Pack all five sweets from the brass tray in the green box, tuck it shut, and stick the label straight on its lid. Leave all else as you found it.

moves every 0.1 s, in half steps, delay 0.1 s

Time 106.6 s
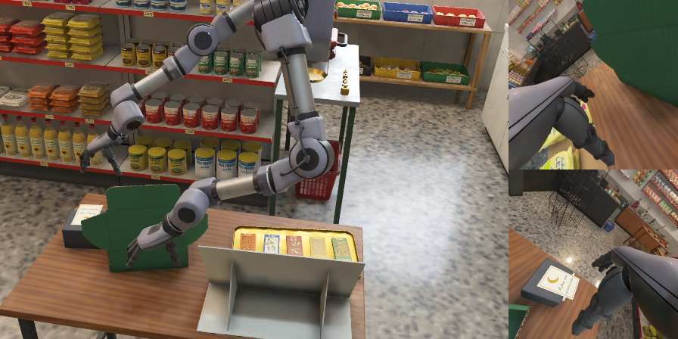C530 R387725623500600500401500516096t515488623i526605624m505606625r484606622l460602603e466625655 L444736530500600500599500484096t515512623i526395624m505394625r484394622l460398603e540652527

hold
R497508512502500504500t500503501i500497501m500496500r500496500l501497501 L493488503499502502500
R493522532506498513500t500505501i500495501m500495500r500495500l501497502 L483468508498506506500
R492532548507496519500m500495500r500495500 L470444516498514511500
R490534556506494521500t500504500i500495500m500495500r500495500 L461426520495518516500
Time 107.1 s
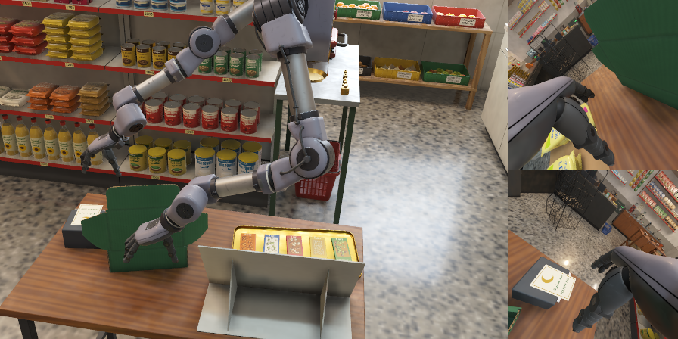C530 R386727627494600502401494515095t515492624i525601626m505602625r484602622l461599605e467627656 L441732532497600499598503481096t515512623i526395624m505394625r484394622l460398603e540652526

R487534559505494522500t500505500i500496500m500495500r500495500l500498501 L453414524492522519500
R492532559503492524500t500507501m500498500l501496502 L455412525493522517500
R498532561502490523500t500519502i499492501m500495500e553566528 L455408525495522518500
R500524562502488523500t500499500i500499500m500499500e553560533 L455408525494520520500
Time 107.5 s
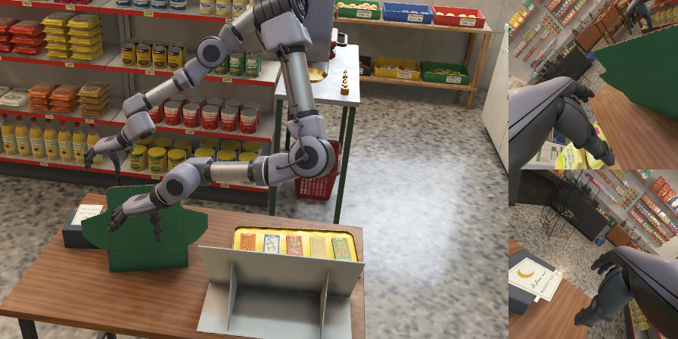C530 R383734639478598505403478509083t515499625i525596626m505597625r485597622l462596606e472636661 L431714536484599496593514466096t515512623i526395624m505394625r484394622l460398603e539648521

R505522565500486522500t500495499e543548536 L458410527492520519500
R506518567500486522500i500504499 L457408529492520519500
R509516566501484520500t500497499 L458408527494520520500
R513512564501482517500 L461408527494520520500
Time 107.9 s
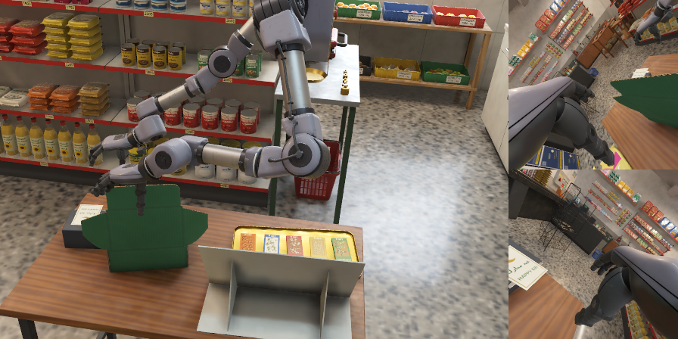C530 R383738653464593503407464499083t515498624i525596625m505596625r485596622l462595607e481646668 L422694542470595494584524452096t515512623i526395624m505394625r484394622l460398603e535645514

R512508568501482517500 L461406527492520519500
R516502570501482517500e534526539 L461406530492520519500
R518500567502480516500e535524538 L466406530491518521500
R520498564501480513500e527518542 L467406528491518521500
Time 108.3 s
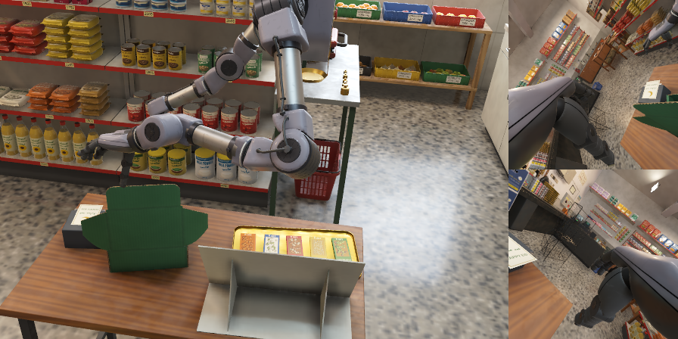C530 R386739666453588497413453487084t515498624i525596625m505596625r485596622l462595607e487652677 L413675548456590494572532439096t515512623i526395624m505394625r484394622l460398603e528640507

R521490574501478513500e525512553 L469404530491518521500
R524484583503474514500 L470404528491518521500
R529478594502470511500 L475418524492516519500
R531470602502468508500 L480434520495512516500
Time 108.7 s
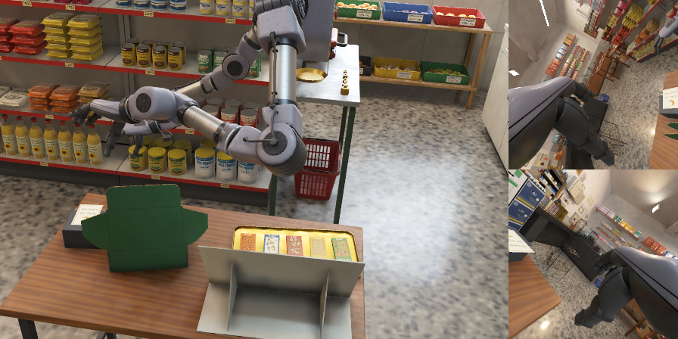C530 R390737682446583490421445471084t515498624i525596625m505596625r485596622l462595607e493654687 L406654554443582495559537428096t515512623i526395624m505394625r484394622l460398603e520634501

R531460602502466504500 L488458511496508509500
R530454599503466499500
R531448595504466493500
R530444589507470490500
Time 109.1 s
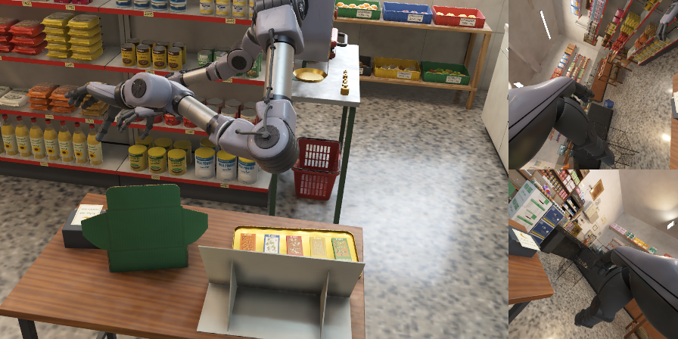C530 R397729702448583479432445452084t515498624i525596625m505596625r485596622l462595607e497653703 L404647556438578496553538424096t515512623i526395624m505394625r484394622l460398603e515630498

R532440586508472484500 L500500500
R534436580512472479500
R533428577515474477500
R534424573518478476500
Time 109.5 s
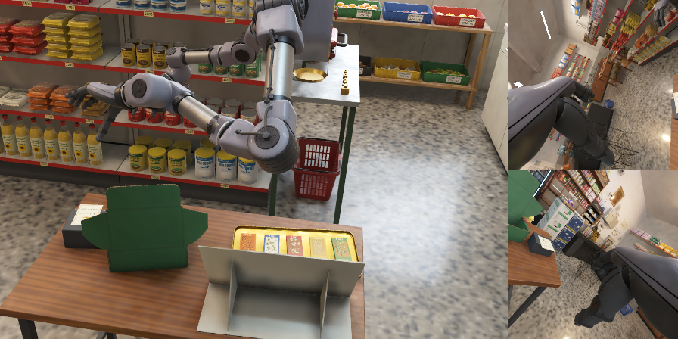C530 R405716720464590476438457434084t515498624i525596625m505596625r485596622l462595607e500650714 L404647556438578496553539424096t515512623i526395624m505394625r484394622l460398603e515630498

R535422566519480474500
R536420562523482472500
R536418558523484472500
R538420551522486474500
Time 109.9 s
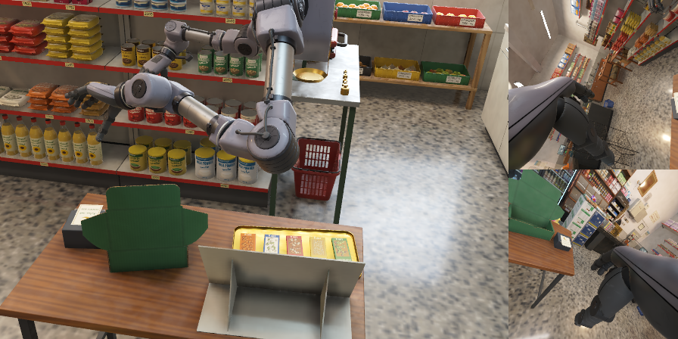C530 R413699735484598488442481421084t515498624i525596625m505596625r485596622l462595607e502646723 L404647556438578496553539424096t515512623i526395624m505394625r484394622l460398603e515630498

R533426544519488479500
R526438537515490484500
R515464522508494488500
R506484509
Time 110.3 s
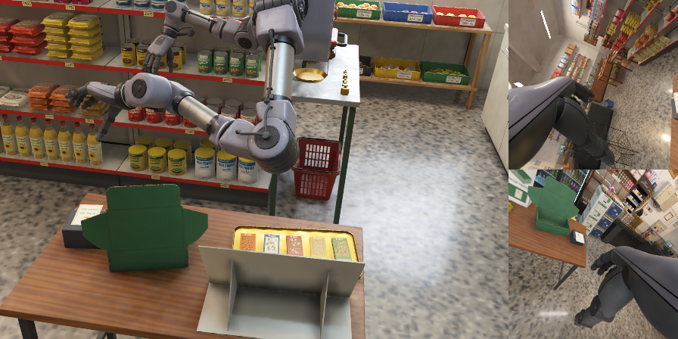C530 R421686744498600500447499415084t515498624i525596625m505596625r485596622l462595607e502642729 L404647556438578496553539424096t515512623i526395624m505394625r484394622l460398603e515630499

R500496500501498498500
hold
R498500499
B499500501
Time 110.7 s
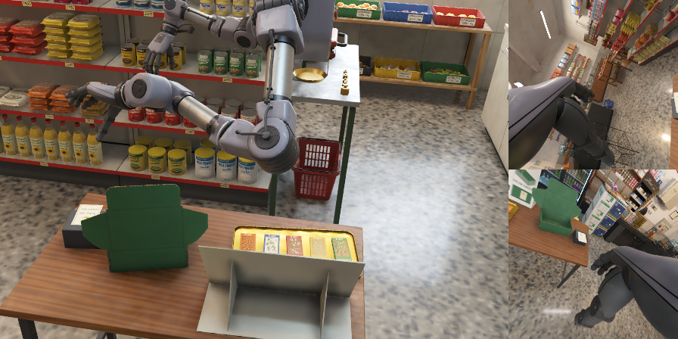C530 R421685744500600500448500414084t515498624i525596625m505596625r485596622l462595607e501641729 L404647556438578496553538424096t515512623i526395624m505394625r484394622l460398603e515630499

B498498505
B495497511
B492495517
B489493522
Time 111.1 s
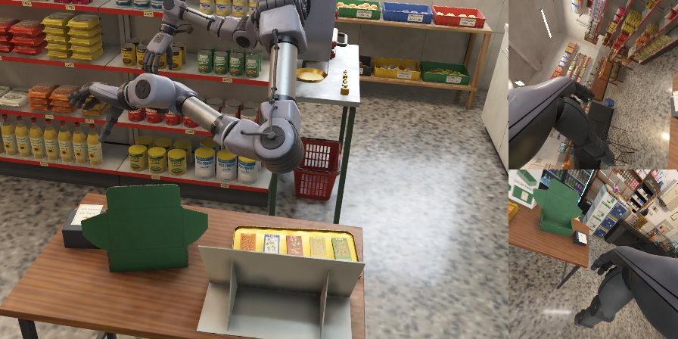C530 R420685743500600500450500413084t515498624i525596625m505596625r485596622l462595607e501641729 L407647554438578495555539426096t515512623i526395624m505394625r484394622l460398603e518630499

B487491528
B485490533
B483488538
B480486543
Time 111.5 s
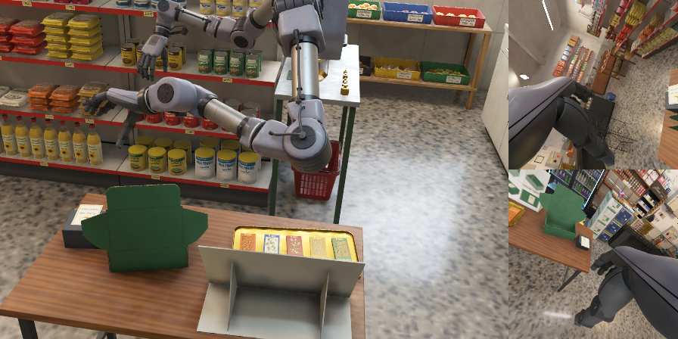C530 R416685735500600500457500409084t515498624i525596625m505596625r485596622l462595607e498641729 L419647546439578490561539430096t515512623i526395624m505394625r484394622l460398603e533630500

B478485547
B476484552
B475482557
B473480561
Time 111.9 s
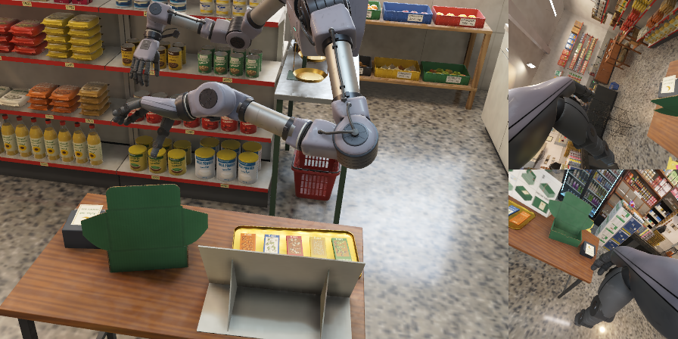C530 R411685722500600500471500404084t515498624i525596625m505596625r485596622l462595607e494641728 L441647535441578481570539440096t515512623i526395624m505394625r484394622l460398603e559630506

B471479565
B469478568
B467476572
B466475575
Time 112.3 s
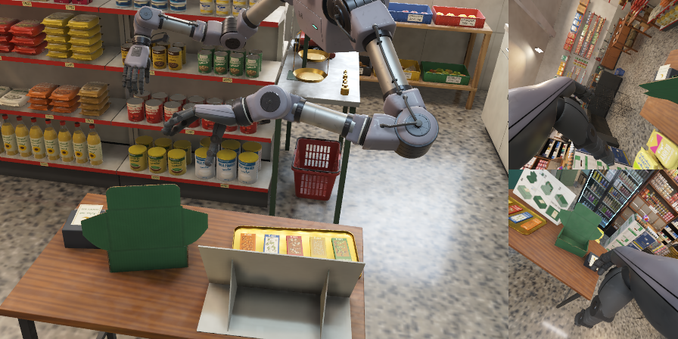C530 R408685704500600500490500401084t515498624i525596625m505596625r485596622l462595607e488641725 L473647526445578470580539454096t515512623i526395624m505394625r484394622l460398603e594630519

B465474578
B464473582
B463473583
B462472585
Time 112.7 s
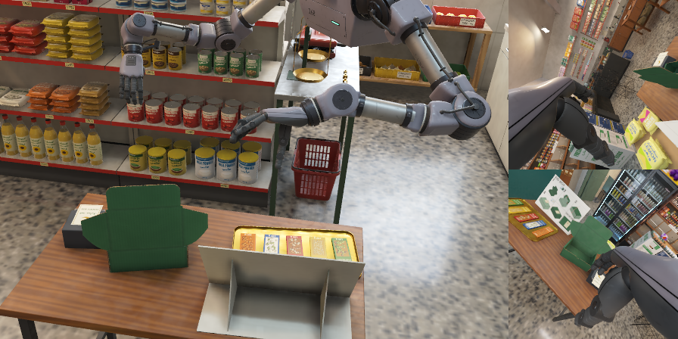C530 R409685682500600500513500401084t515498624i525596625m505596625r485596622l462595607e482641720 L512647523453578459588539474096t515512623i526395624m505394625r484394622l460398603e631630544

B461471588
B461471587
B460470589
B460470590
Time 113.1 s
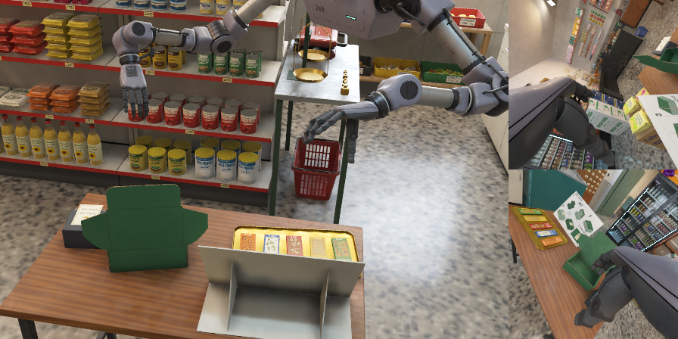C530 R415685658500600500537500407084t515498624i525596625m505596625r485596622l462595607e476641714 L555647531465578448592539497096t515512623i526395624m505394625r484394622l460398603e665630580

B460469591
B460469591
B460470590
B460471588
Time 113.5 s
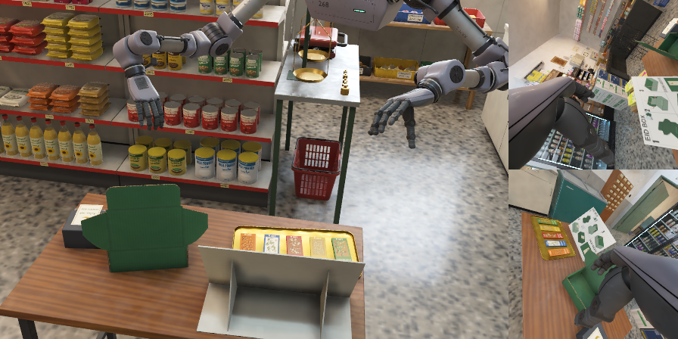C530 R428685635500600500560500420084t515498624i525596625m505596625r485596622l462595607e472641706 L597647550480578441590539521096t515512623i526395624m505394625r484394622l460398603e689630625

B462472586
B462471586
B462472585
B463473582
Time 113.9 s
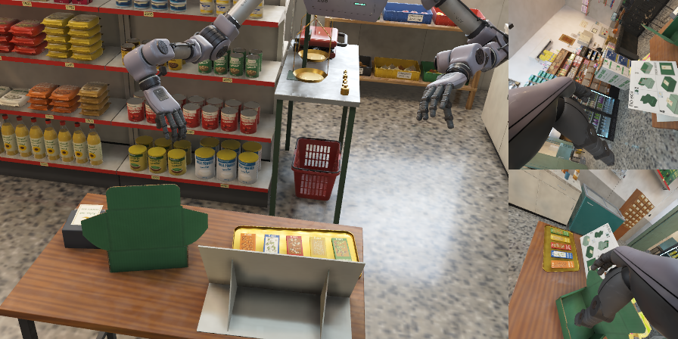C530 R446685618500600500578500438084t515498624i525596625m505596625r485596622l462595607e471641697 L630647577495578438582539543096t515512623i526395624m505394625r484394622l460398603e701630674

B464473581
B466475576
B467476575
B468477571
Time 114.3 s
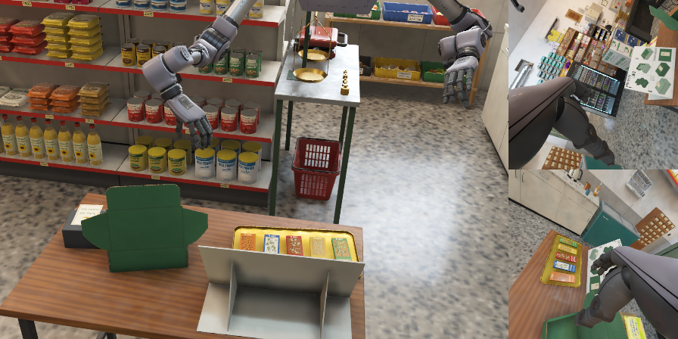C530 R465685607500600500590500457084t515498624i525596625m505596625r485596622l462595607e471641689 L654647609510578439570539560096t515512623i526395624m505394625r484394622l460398603e701630720

B470478566
B472480562
B474481558
B475483554
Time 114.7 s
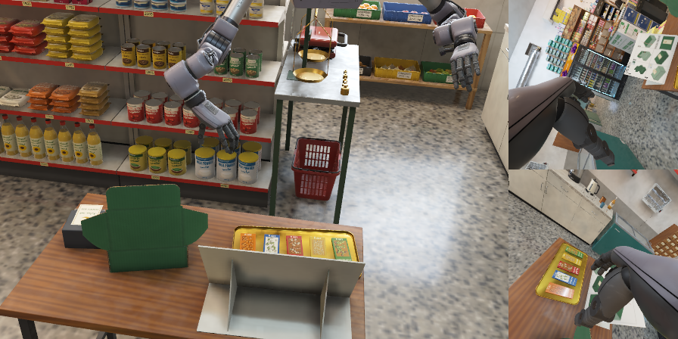C530 R482685601500600500597500475084t515498624i525596625m505596625r485596622l462595607e473641682 L668647639521578442557539573096t515512623i526395624m505394625r484394622l460398603e692630759

B477484550
B479486545
B482487540
B484489536
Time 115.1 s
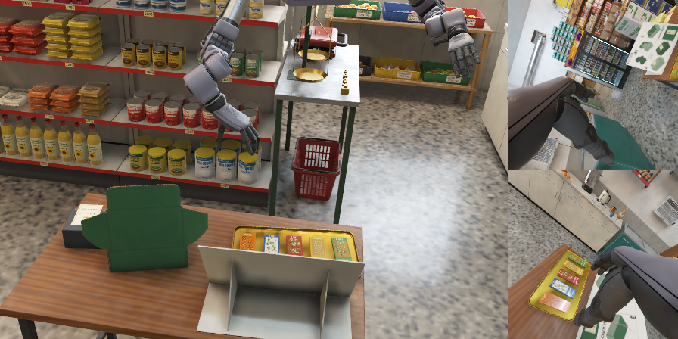C530 R496685598500600500599500489084t515498624i525596625m505596625r485596622l462595607e475641678 L674647663530578445546539580096t515512623i526395624m505394625r484394622l460398603e680630785

B486491530
B488493525
B491494519
B494496513
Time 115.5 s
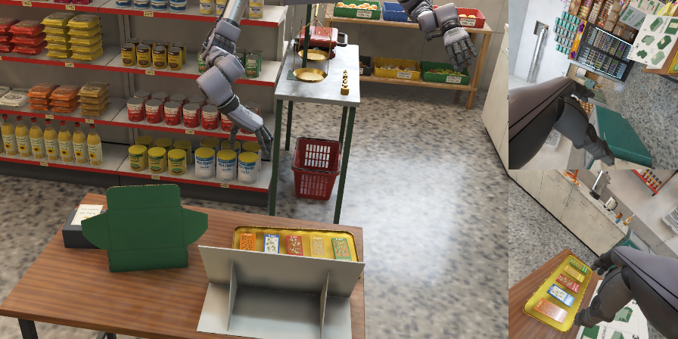C530 R504685598500600500600500498084t515498624i525596625m505596625r485596622l462595607e477641675 L676647677534578448539539584096t515512623i526395624m505394625r484394622l460398603e671630801

B496497508
hold
hold
hold
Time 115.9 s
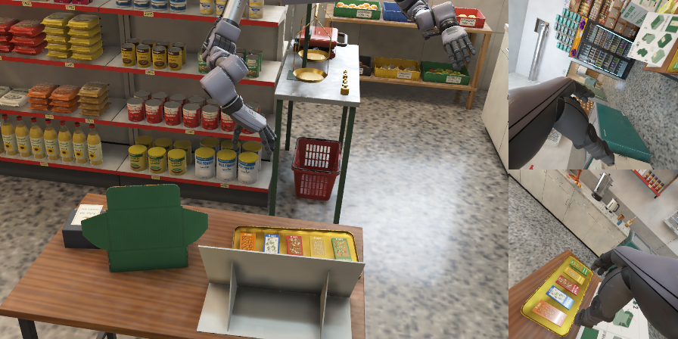C530 R506685598500600500600500500084t515498624i525596625m505596625r485596622l462595607e477641675 L676647681535578449537539584096t515512623i526395624m505394625r484394622l460398603e668630806

hold
hold
R500502500 L500502500
R500508500e500508500 L500508500e500508500
R500518500e500518500 L500518500e500518500
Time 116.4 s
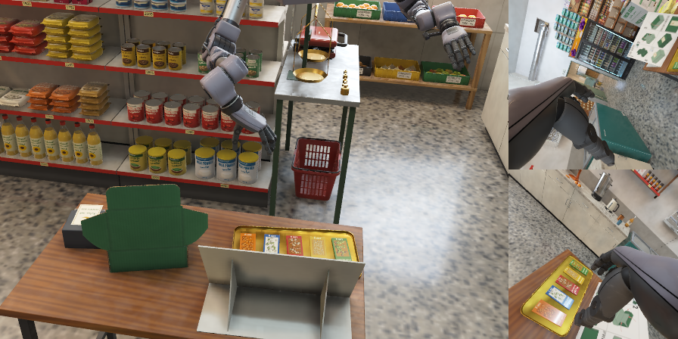C530 R506685598500600500600500500084t515498624i525596625m505596625r485596622l462595607e477641675 L676647680535578449538538584096t515512623i526395624m505394625r484394622l460398603e668631805

R500526500e500528500 L500526500e503526499
R500532500e500534500 L500532500e503532499
R500540500e500540500 L500540500e500540500
R500548500e502544501 L500548500e494550498
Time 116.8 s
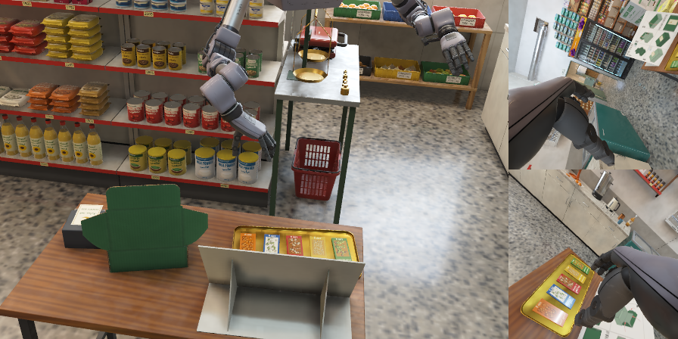C530 R506691598500600500600500500084t515498624i525596625m505596625r485596622l462595607e477646675 L676653681535578449537538584096t515512623i526395624m505394625r484394622l460398603e668636805

R500554500e504546501 L500554500e488558499
R500552500e503544499 L500552500e491554499
R500544500e500542500 L500544500e497546501
R500540500e500542500 L500540500e500542500
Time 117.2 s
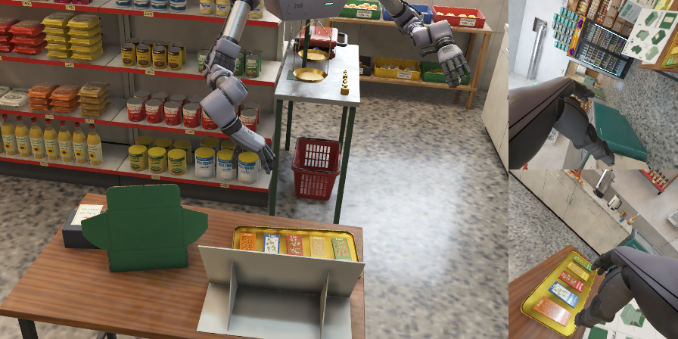C530 R506702598500600500600500500084t515498624i525596625m505596625r485596622l462595607e478655675 L676664681535578449537538584096t515512623i526395624m505394625r484394622l460398603e666647805

R500542500e500542500 L500542500e500542500
R500540500e500542500 L500540500e503540499
R500542500e500542500 L500542500e500542500
R500542500e500542500 L500542500e500542500
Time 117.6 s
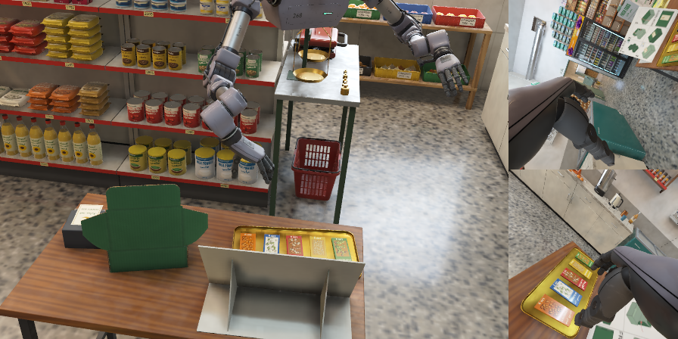C530 R506710598500600500600500500084t515498624i525596625m505596625r485596622l462595607e478664675 L676673681535578449537538584096t515512623i526395624m505394625r484394622l460398603e666655805

R500540500e500542500 L500542500e500542500
R500540500e500542500 L500540500e500542500
R500542500e500542500 L500542500e500542500
R500542500e500544500 L500542500e500542500
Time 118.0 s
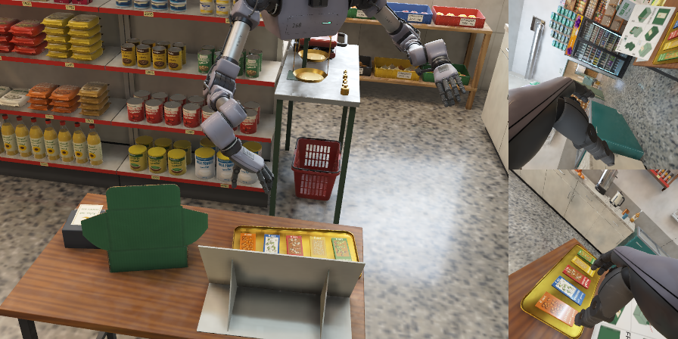C530 R506719598500600500600500500084t515498624i525596625m505596625r485596622l462595607e478673675 L676681681535578449537538584096t515512623i526395624m505394625r484394622l460398603e666664805

R500544500e500544500 L500544500e500544500
R500542500e500544500 L500542500e501542498
R500544500e500544500 L500542500e500544500
R500542500e500544500 L500542500e500542500
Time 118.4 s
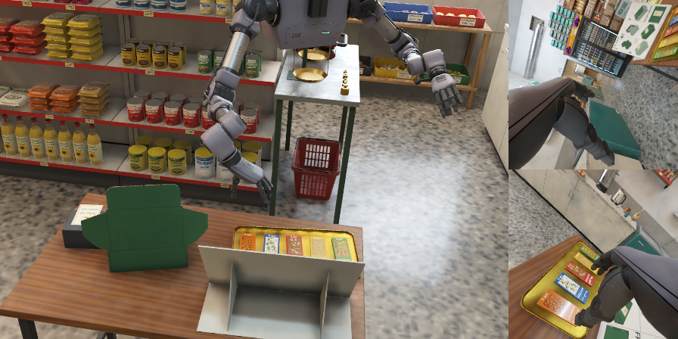C530 R506728598500600500600500500084t515498624i525596625m505596625r485596622l462595607e478682675 L676691681535578449537538584096t515512623i526395624m505394625r484394622l460398603e666673805

R500544500e500544500 L500542500e500544500
R500544500e500544500 L500544500e500544500
R500542500e500544500 L500542500e502542501
R500540500e500542500 L500540500e503540499
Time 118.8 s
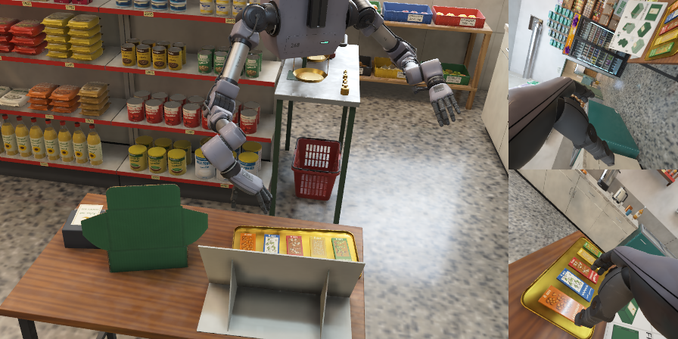C530 R506738598500600500600500500084t515498624i525596625m505596625r485596622l462595607e478691675 L676700681535578449537538584096t515512623i526395624m505394625r484394622l460398603e666682805

R500540500e500542500 L500540500e500540500
R500542500e500542500 L500542500e500542500
R500542500e500542500 L500544500e498544499
R500542500e500542500 L500544500e500544500
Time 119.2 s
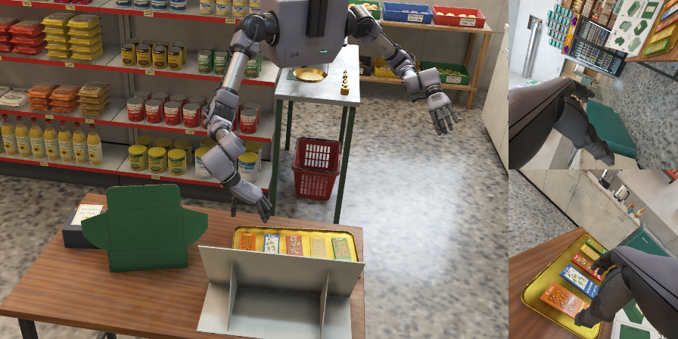C530 R506746598500600500600500500084t515498624i525596625m505596625r485596622l462595607e478700675 L676708681535578449537538584096t515512623i526395624m505394625r484394622l460398603e667691805

R500544500e500544500 L500544500e500544500
R500542500e500544500 L500542500e502542501
R500544500e500544500 L500542500e502542501
R500540500e500542500 L500540500e504538501
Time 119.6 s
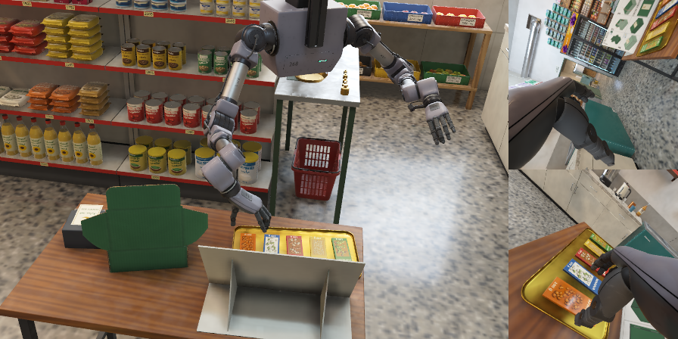C530 R506755598500600500600500500084t515498624i525596625m505596625r485596622l462595607e478709675 L676718681535578449537538584096t515512623i526395624m505394625r484394622l460398603e667700805

R500534500e497542501 L500534500e509532501
R500526500e496536499 L500526500e512524501
R500518500e497524501 L500518500e507516500
R500510500
